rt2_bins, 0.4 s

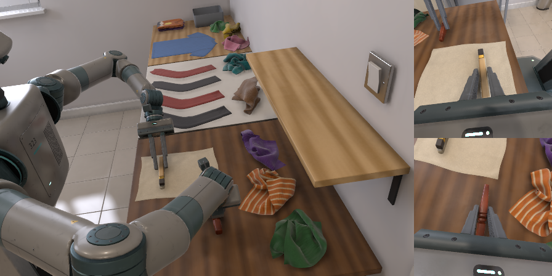R 571 -105 780, -3 50 -87, 100 5 0, 25. L 407 148 788, 2 -75 -66, -100 -3 0, 24. Base. Camera 564 -809 1528, 2 83 -56, 99 -10 -11

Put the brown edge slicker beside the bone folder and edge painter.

0 128 129 130 128 128 128 224 128 129 130 128 128 128 207 128 128 128
